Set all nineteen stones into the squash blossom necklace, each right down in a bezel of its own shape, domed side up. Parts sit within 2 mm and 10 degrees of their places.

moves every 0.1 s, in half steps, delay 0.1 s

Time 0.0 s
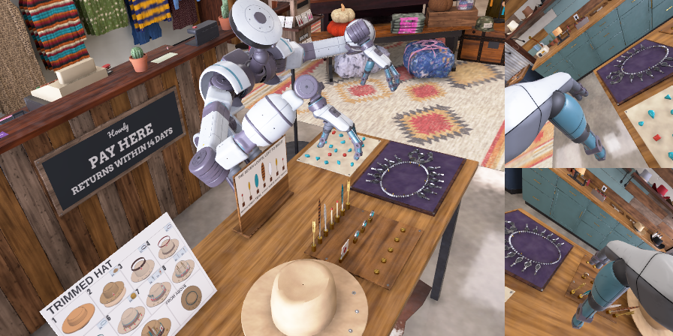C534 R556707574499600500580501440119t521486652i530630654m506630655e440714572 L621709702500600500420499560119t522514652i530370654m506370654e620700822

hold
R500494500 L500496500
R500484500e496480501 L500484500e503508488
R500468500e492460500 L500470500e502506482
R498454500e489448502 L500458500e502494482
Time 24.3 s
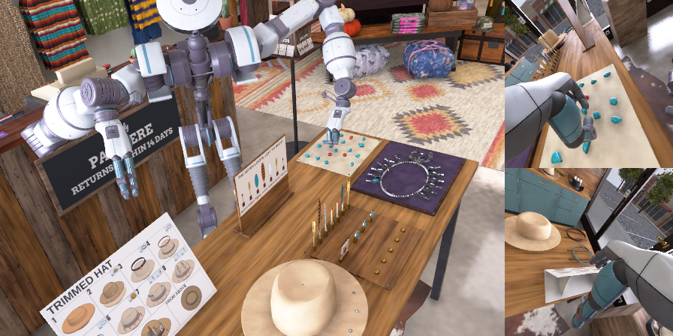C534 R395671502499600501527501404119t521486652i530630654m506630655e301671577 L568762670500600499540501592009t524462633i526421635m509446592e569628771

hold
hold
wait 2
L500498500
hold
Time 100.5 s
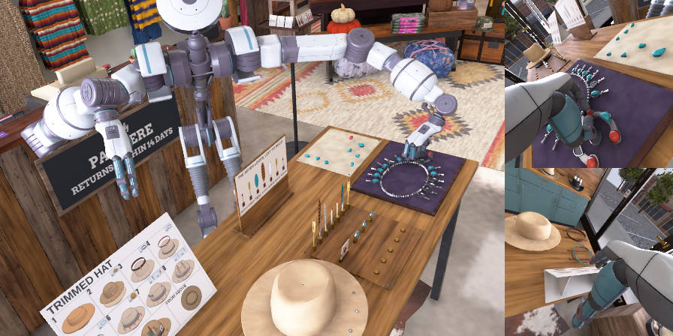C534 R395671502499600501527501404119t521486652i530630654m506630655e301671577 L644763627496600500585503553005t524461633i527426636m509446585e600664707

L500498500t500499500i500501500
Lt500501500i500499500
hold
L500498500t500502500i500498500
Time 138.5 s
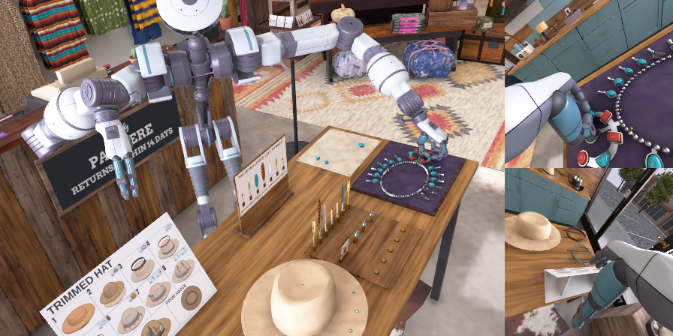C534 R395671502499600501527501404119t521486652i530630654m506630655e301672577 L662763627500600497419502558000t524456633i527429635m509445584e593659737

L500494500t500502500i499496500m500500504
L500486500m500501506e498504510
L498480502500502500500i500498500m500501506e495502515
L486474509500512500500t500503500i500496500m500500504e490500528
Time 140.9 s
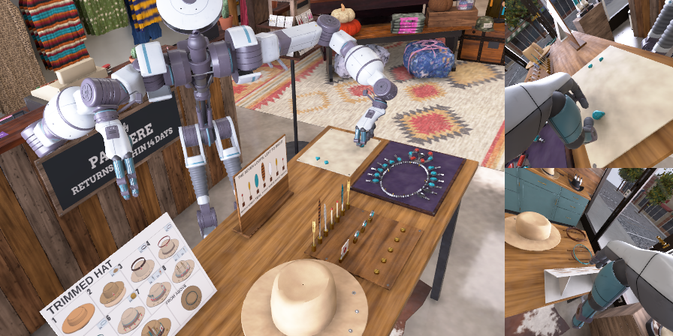C534 R395671502499600501527501404119t521486652i530630654m506630655e301671577 L601762665500600499570501572012t524465633i526419635m509446593e574664771

L494508507
L489516512
L492518510500502500500
L494518507t500498500i500502500
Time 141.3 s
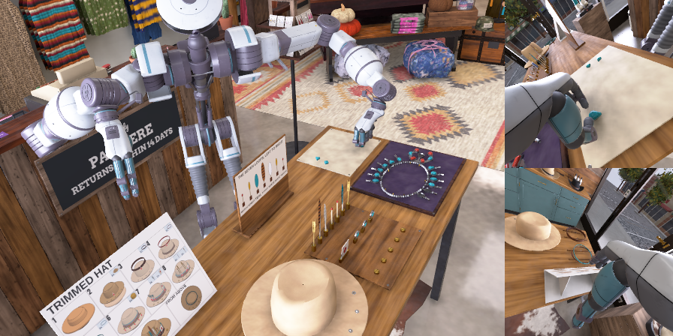C534 R395671502499600501527501404119t521486652i530630654m506630655e301671577 L600764667499600500570501572012t524465633i526419635m509446593e574664772

L497514503500500500500t500495500i501505500
L498510500
L500504500i501505500
L500502500i500505500
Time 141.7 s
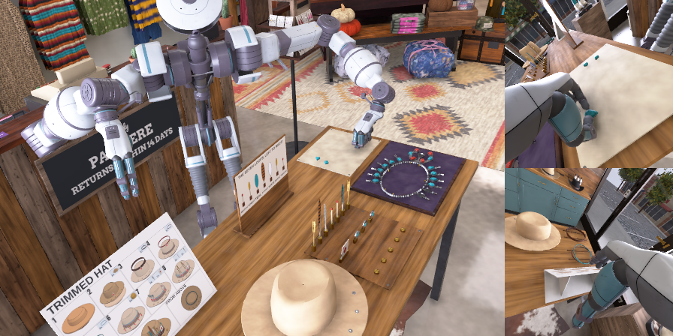C534 R395671502499600501527501404119t521486652i530630654m506630655e301671577 L599767667499600500570501571006t524461633i527423635m509446593e574664771

Lt500499500i500505500
Lt500501499i500501499
Lt500500498i500501498m500500497
Lt501497499i501503499m500501496
L500498500
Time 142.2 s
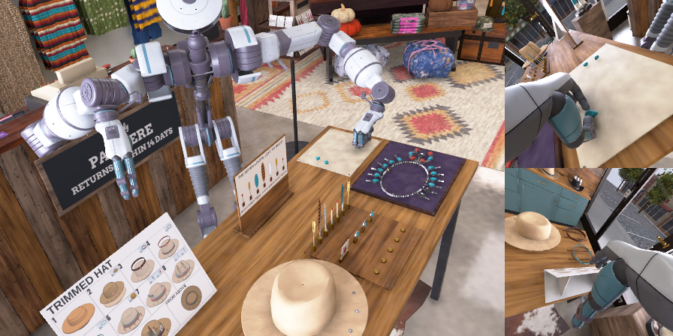C534 R395671502499600501527501404119t521486652i530630654m506630655e301671577 L599767667500600500570501571005t524461633i527426635m509446591e574664771

L500488500m500500496
L502476500500498500500
L511460494500488500500t500497499m500499497
L525454487500474500500m500499497e486496517
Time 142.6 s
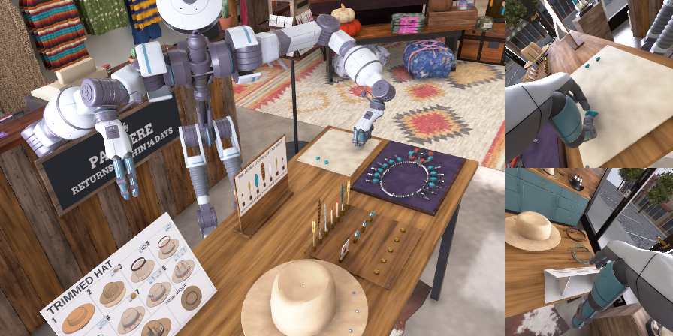C534 R395671502499600501527501404119t521486652i530630654m506630655e301671577 L599763667500600499569501572005t524461634i527426636m509446587e573664772

L544466477500454500500e489502512
L560484468500438500500
L567496464500432500500
L569500464498432498500
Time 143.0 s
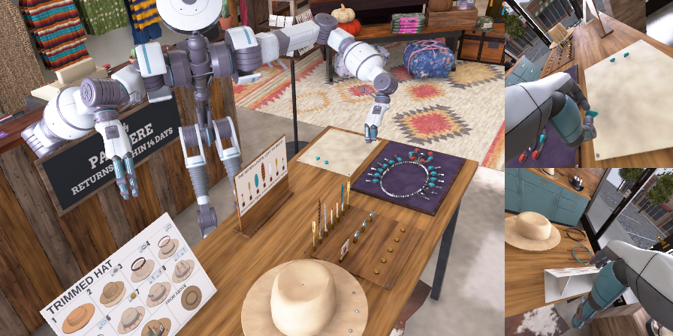C534 R395671502499600501527501404119t521486652i530630654m506630655e301672577 L609757662499600500539500592005t524461634i527426636m509445584e571663774

L569500464498430498500
L567498465498430498500
L560498468499438496500
L553500473499446496500e521458470
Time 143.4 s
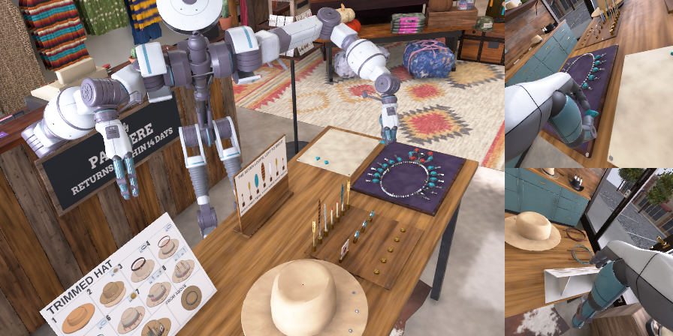C534 R395671502499600501527501404119t521486652i530630654m506630655e301672577 L624757655499600501490499600005t524461634i527426636m509445584e575656770

L549500474499450496500e522464466
L547500473498452498500e519480471
L544502475500454498500e515498477
L546500475500452498500e515514479
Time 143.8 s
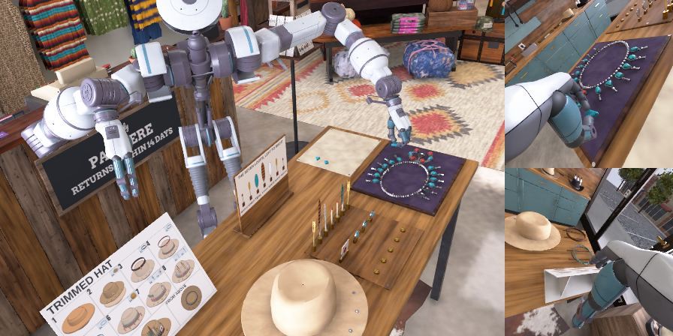C534 R395671502499600501527501404119t521486652i530630654m506630655e301671577 L634757649499600500456499590005t524461634i527426636m509445584e579649764

L553500473501446496500e518524475
L560500470501442496500e521530468
L565502465501436496500
L565504465501434496500
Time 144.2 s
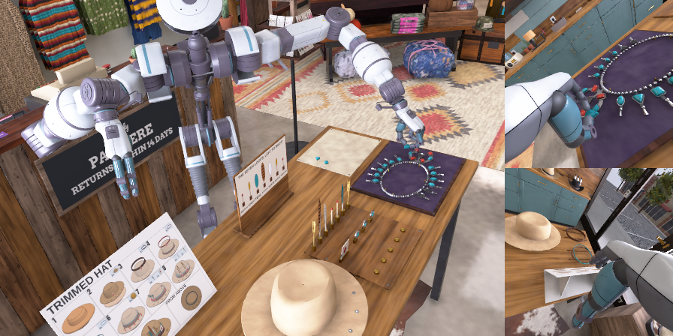C534 R395671502499600501527501404119t521486652i530630654m506630655e301672577 L645757644499600500425499566005t524461634i527426636m509445584e583653758

L556502469501444496500
L541504480501460496500
L521500490500478498500
L507500497
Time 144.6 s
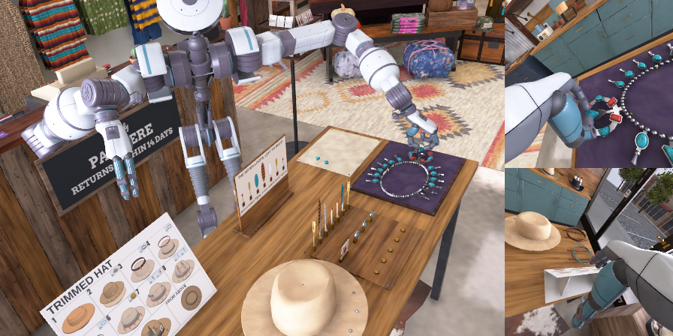C534 R395671502499600501527501404119t521486652i530630654m506630655e301672577 L655758638499600500407499536005t524461634i527426636m509445584e589657747

hold
hold
L497510493495500497500
L495518487486500497500
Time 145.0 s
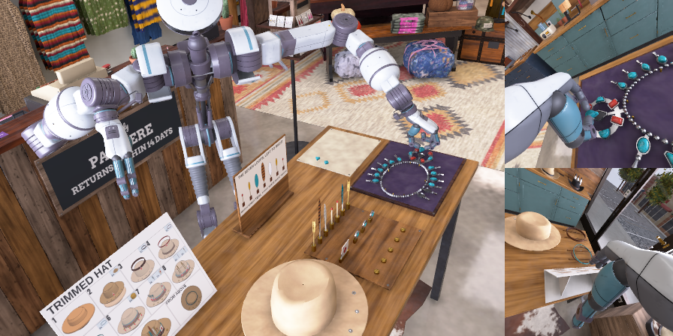C534 R395671502499600501527501404119t521486652i530630654m506630655e301672577 L656758638500600500406500534005t524461634i527426636m509445584e590657746

L494520489488502497500
L497516493492500498500
L498512498
L500510500498500500500
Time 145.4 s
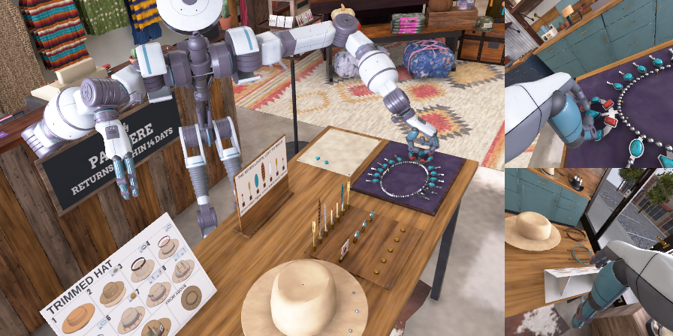C534 R395671502499600501527501404119t521486652i530630654m506630655e301672577 L655762636501600493406504534005t524461634i527426636m509445584e590658745

L500508500
L500508500
hold
hold
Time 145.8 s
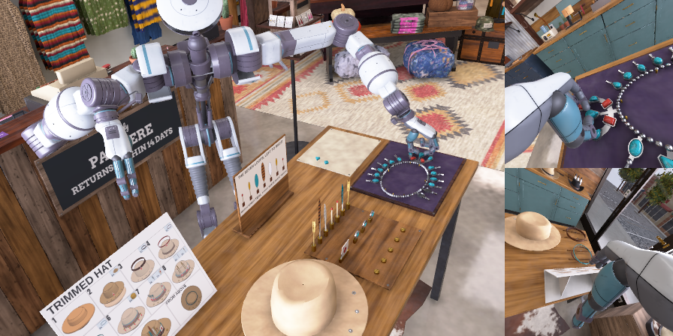C534 R395671502499600501527501404119t521486652i530630654m506630655e301672577 L655763636501600492406504534005t524461633i527426636m509445584e590658745

L500494500
L502484502
L504476509
L506476518e488502526
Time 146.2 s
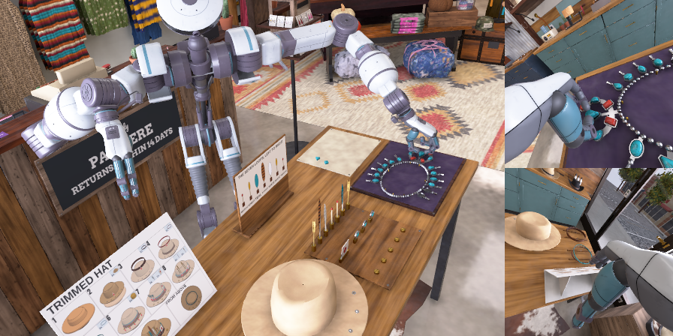C534 R395671502499600501527501404119t521486652i530630654m506630655e301672577 L655761636501600492406504534005t524461633i527426636m509445584e590657746

L505482515
hold
hold
hold
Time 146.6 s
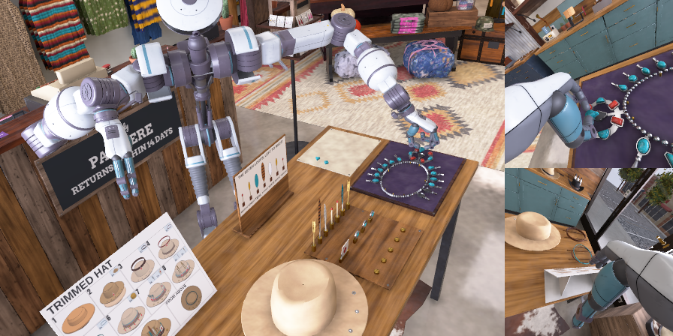C534 R395671502499600501527501404119t521486652i530630654m506630655e301672577 L656758639502600492406504534005t524461633i527426636m509445584e588658749

hold
hold
L498508491498500502500
L495516485495502503500
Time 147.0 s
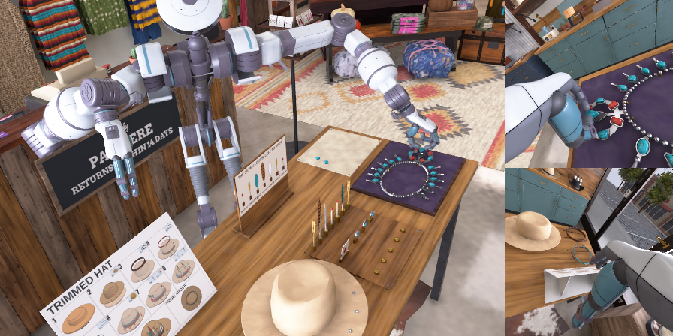C534 R395671502499600501527501404119t521486652i530630654m506630655e301672577 L656759638501600492406504534005t524461633i527426636m509445584e588658749

L497518485495502503500
L498516491
L499512496
L500508500
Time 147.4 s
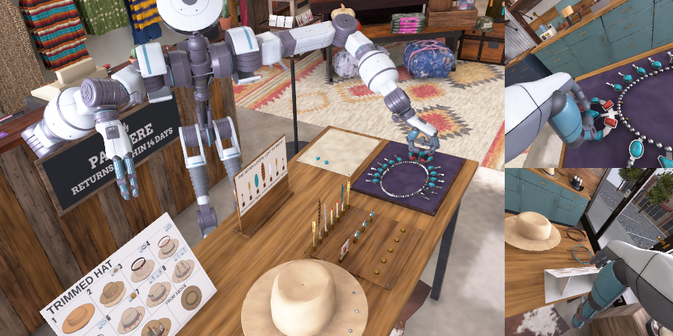C534 R395671502499600501527501404119t521486652i530630654m506630655e301672577 L655762635500599490406503535005t524461633i527426636m509445584e589658747

L500506500
L500508500
hold
hold
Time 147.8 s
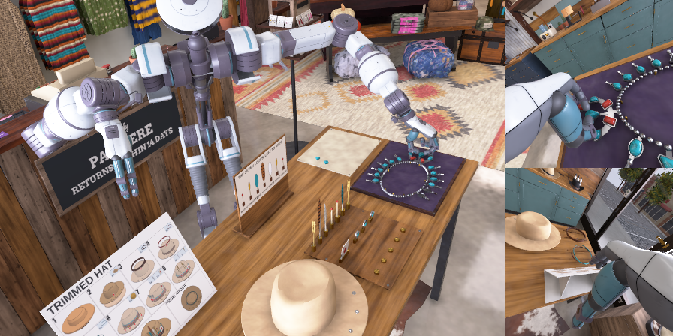C534 R395671502499600501527501404119t521486652i530630654m506630655e301672577 L655764636500599490406503535005t524461634i527426636m509445584e590658746

hold
hold
hold
hold
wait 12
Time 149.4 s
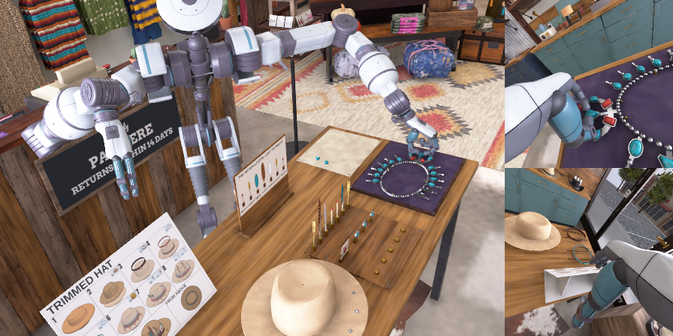C534 R395671502499600501527501404119t521486652i530630654m506630655e301672577 L655764636499599490406503535005t524461634i527426636m509445584e590658746

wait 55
Lt501499499i500501499
Lt500499500i500501500
Lt500501500i500499500
L500500500t500501500
Lt500502500i500498500
L500496500t500502500i500498500
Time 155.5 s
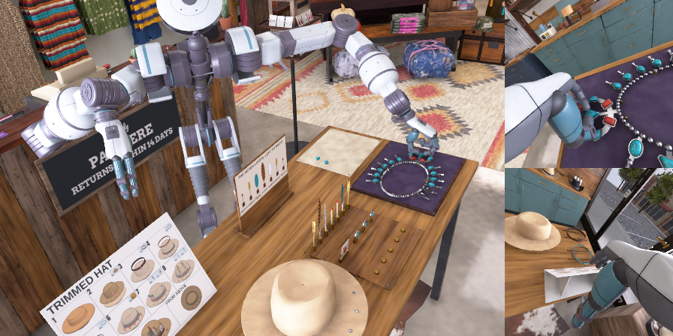C534 R395671502499600501527501404119t521486652i530630654m506630655e301672577 L655764636500599490406503535006t524462633i527426636m509445584e590658746

L500488500t500504500i500497500
L498478500500502500500t500502500i500498500m500500501
L485472503500514500500t500502500i499496500m500500505
L468470505500528500500t500499500m500500506
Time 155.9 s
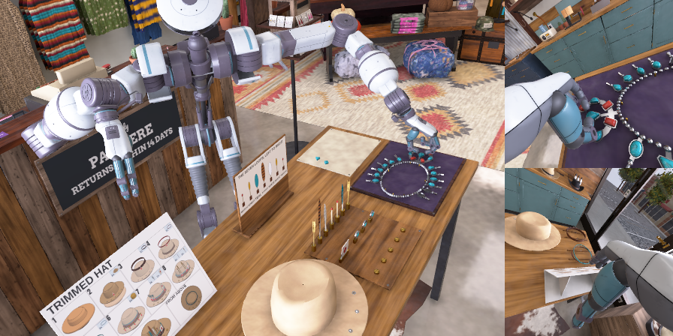C534 R395671502499600501527501404119t521486652i530630654m506630655e301672577 L655761635500599490407503536011t524465633i527423636m509445584e589658747

L447482509502548500500i499498499m500500506
L431492507502562500500t500498500m500500504e479480538
L431500507502564500500e483478531
L439500507500558500500
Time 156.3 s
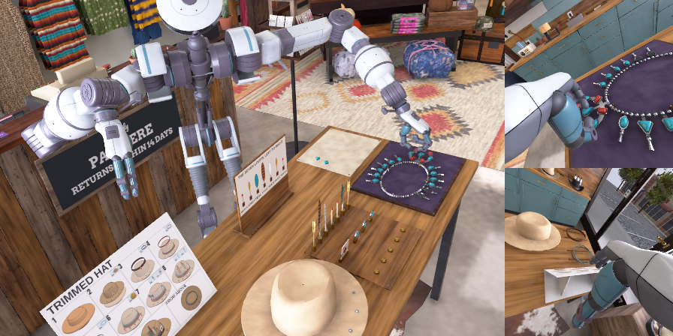C534 R395671502499600501527501404119t521486652i530630654m506630655e301672577 L645757637497600492422503563011t524464633i526420635m509446591e585654754

L444500504500554502500
L446502505502550502500m500500501
L448500505500548500500
L450500505500548500500
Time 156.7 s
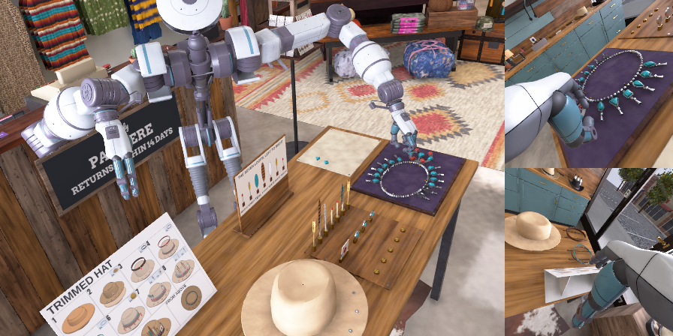C534 R395671502499600501527501404119t521486652i530630654m506630655e301672577 L632757638495600494452503588010t524463633i526420635m509446592e584649756

L445502506500552502500
L435502506502558502500
L429500507502564500500
L423500506500570500500
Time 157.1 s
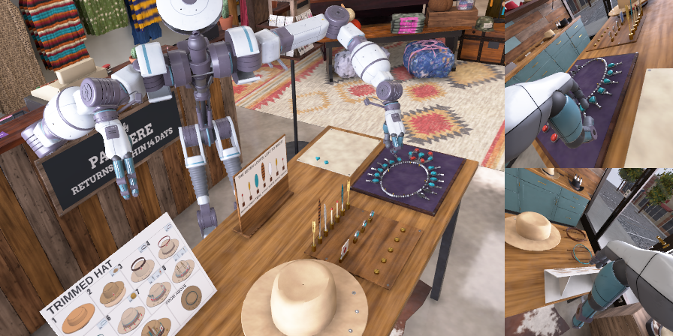C534 R395671502499600501527501404119t521486652i530630654m506630655e301672577 L621757640495600497488503599010t524463633i526420635m509446593e582652759

L419500507500576500500
L416500508502578500500
L414500508502576500500
L414500508502576502500
